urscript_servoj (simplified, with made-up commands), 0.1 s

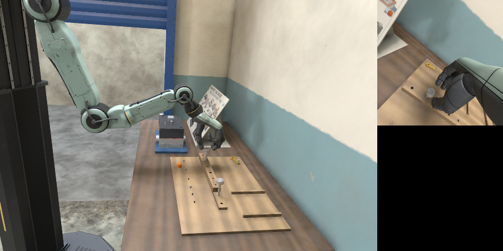R joints -20 14 100 2 -78 -3, 619 227 911, 0 0 -100, 92 40 0, 33, tips 19 30 149, 30 82 150, 8 82 150, -13 48 79. Torso joints 703. Base. Camera 748 -782 1343, -20 92 -32, 97 23 7
servoj([-0.3532, 0.2473, 1.7538, 0.0340, -1.3534, -0.0554])
rq_move(182)
set_thumb([0.019, 0.030, 0.149])
set_index([0.030, 0.082, 0.150])
set_middle([0.008, 0.082, 0.150])
set_ring([-0.013, 0.048, 0.079])
set_torso([0.703])
set_base([0.000, 0.000, 0.0000])

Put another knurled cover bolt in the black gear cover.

servoj([-0.3691, 0.2404, 1.7327, 0.0295, -1.3253, -0.0498])
rq_move(183)
set_thumb([0.020, 0.029, 0.148])
set_middle([0.008, 0.083, 0.150])
set_base([0.000, 0.000, 0.0002])
